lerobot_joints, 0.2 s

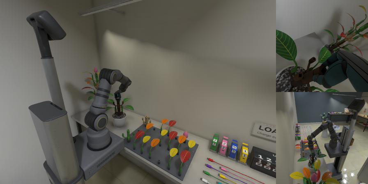R joints -1 22 20 97 35 57 -92, 438 228 248, 0 0 -100, -5 100 0, 8, tips 14 24 104, 13 52 105, 5 38 53. Torso joints 581. Base. Camera -299 -597 715, 74 59 -34, 62 -78 -2
{"j1.pos": -0.7, "j2.pos": 21.7, "j3.pos": 19.7, "j4.pos": 96.8, "j5.pos": 34.6, "j6.pos": 56.7, "j7.pos": -92.3, "grip.pos": 10, "thumb_x.pos": 14.1, "thumb_y.pos": 24.4, "thumb_z.pos": 104.0, "index_x.pos": 12.8, "index_y.pos": 52.2, "index_z.pos": 105.3, "middle_x.pos": 5.4, "middle_y.pos": 37.9, "middle_z.pos": 53.0, "t1.pos": 581.0, "forward.pos": 0.0, "left.pos": 0.0, "turn_left.pos": 0.0}

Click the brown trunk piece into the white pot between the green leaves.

{"j1.pos": -0.8, "j2.pos": 21.2, "j3.pos": 19.7, "j4.pos": 96.6, "j5.pos": 34.2, "j6.pos": 57.5, "j7.pos": -91.7, "grip.pos": 0, "thumb_x.pos": 18.6, "thumb_y.pos": 61.0, "thumb_z.pos": 84.5, "index_x.pos": 20.5, "index_y.pos": 16.7, "index_z.pos": 83.7, "middle_x.pos": 5.3, "middle_y.pos": 37.9, "middle_z.pos": 53.2, "t1.pos": 580.5, "forward.pos": 0.0, "left.pos": 0.1, "turn_left.pos": 0.0}
